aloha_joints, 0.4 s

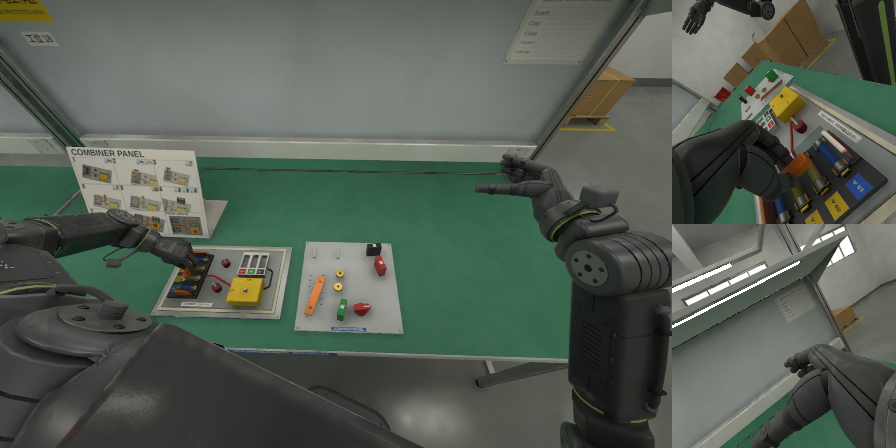R joints 22 24 -10 130 32 -60 85, 539 -107 1281, 42 87 -26, 91 -41 9, 81, tips 13 -10 103, 18 89 104, 3 90 105, -11 90 102, -24 88 86. L joints 26 82 -74 57 155 -67 -133, 291 566 919, 3 -2 -100, -29 96 -3, 8, tips 11 -27 104, 18 -47 105, 5 -47 105, -9 -36 47, -18 -35 42. Torso joints 883. Base. Camera 124 30 1548, 59 23 -77, 37 -93 0
[0.448, 1.437, -1.293, 0.988, 2.707, -1.168, -2.324, 0.09, 0.011, -0.027, 0.104, 0.018, -0.047, 0.105, 0.005, -0.047, 0.105, -0.009, -0.036, 0.047, -0.018, -0.035, 0.042, 0.392, 0.422, -0.177, 2.265, 0.556, -1.049, 1.475, 1.00, 0.013, -0.010, 0.103, 0.018, 0.089, 0.104, 0.003, 0.090, 0.105, -0.011, 0.090, 0.102, -0.024, 0.088, 0.086, 0.883, 0.000, 0.000, 0.000]

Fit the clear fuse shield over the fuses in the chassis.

[0.446, 1.414, -1.292, 0.959, 2.705, -1.173, -2.333, 0.00, 0.015, -0.063, 0.084, 0.016, -0.028, 0.096, 0.003, -0.028, 0.094, -0.009, -0.036, 0.047, -0.018, -0.035, 0.042, 0.392, 0.421, -0.178, 2.263, 0.555, -1.049, 1.475, 1.00, 0.013, -0.010, 0.103, 0.018, 0.089, 0.104, 0.003, 0.090, 0.105, -0.011, 0.090, 0.102, -0.024, 0.088, 0.086, 0.883, 0.000, 0.000, 0.000]
